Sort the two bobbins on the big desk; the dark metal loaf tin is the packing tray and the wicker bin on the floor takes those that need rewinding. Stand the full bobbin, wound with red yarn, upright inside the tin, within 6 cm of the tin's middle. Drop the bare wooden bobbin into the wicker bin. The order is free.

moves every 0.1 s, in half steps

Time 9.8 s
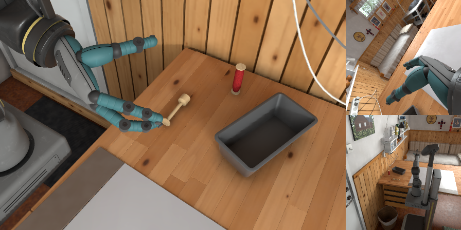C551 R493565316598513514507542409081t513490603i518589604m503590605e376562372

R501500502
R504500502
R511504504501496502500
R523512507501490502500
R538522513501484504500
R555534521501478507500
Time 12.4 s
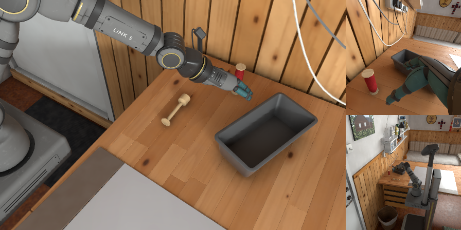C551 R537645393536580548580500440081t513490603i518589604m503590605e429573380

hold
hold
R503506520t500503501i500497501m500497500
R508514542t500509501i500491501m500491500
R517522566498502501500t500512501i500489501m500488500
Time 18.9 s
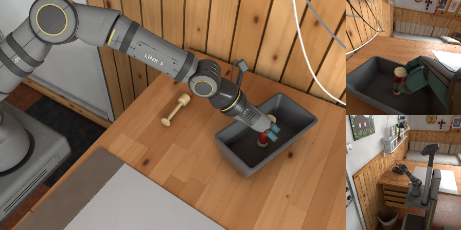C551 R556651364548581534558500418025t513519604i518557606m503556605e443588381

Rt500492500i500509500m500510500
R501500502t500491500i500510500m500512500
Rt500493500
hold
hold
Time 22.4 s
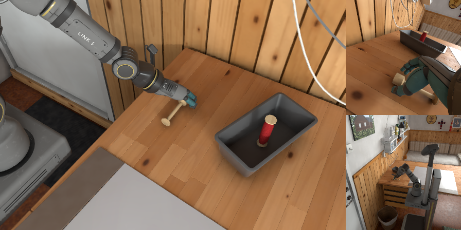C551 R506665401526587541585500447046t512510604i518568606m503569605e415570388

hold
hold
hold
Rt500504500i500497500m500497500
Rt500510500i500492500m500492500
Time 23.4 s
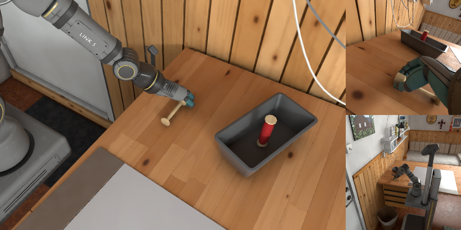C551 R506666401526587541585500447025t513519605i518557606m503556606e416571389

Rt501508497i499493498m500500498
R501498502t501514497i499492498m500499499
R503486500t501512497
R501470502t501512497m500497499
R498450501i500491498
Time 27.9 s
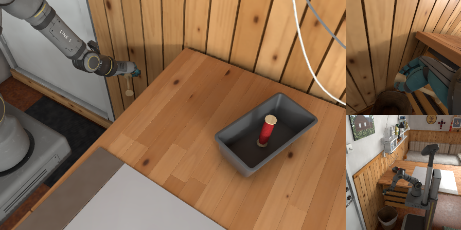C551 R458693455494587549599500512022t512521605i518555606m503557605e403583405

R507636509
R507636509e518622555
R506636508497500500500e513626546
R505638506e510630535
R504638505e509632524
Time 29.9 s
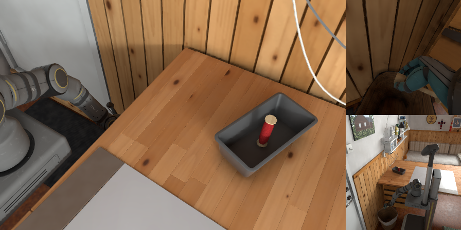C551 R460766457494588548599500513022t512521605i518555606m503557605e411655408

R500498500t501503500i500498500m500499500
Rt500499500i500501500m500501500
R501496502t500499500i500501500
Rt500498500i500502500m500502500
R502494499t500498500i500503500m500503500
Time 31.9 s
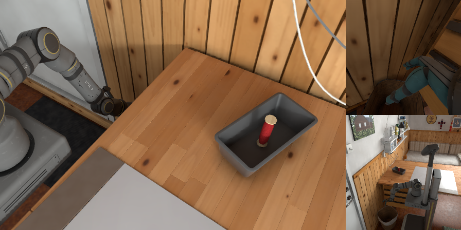C551 R460744457494588548599500513081t513489603i518589604m504590605e409632417

hold
hold
hold
hold
hold
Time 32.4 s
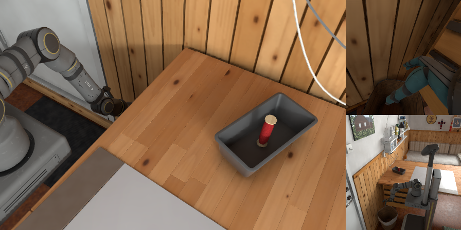C551 R460744457494588548599500513081t513489603i518589604m504590605e409632417

hold
hold
hold
hold
hold
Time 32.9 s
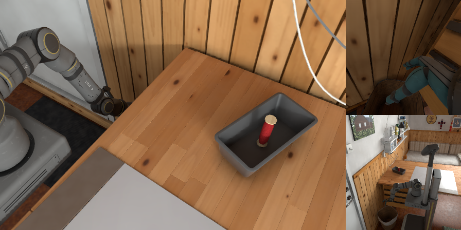C551 R460744457494588548599500513081t513489603i518589604m504590605e409632417

done
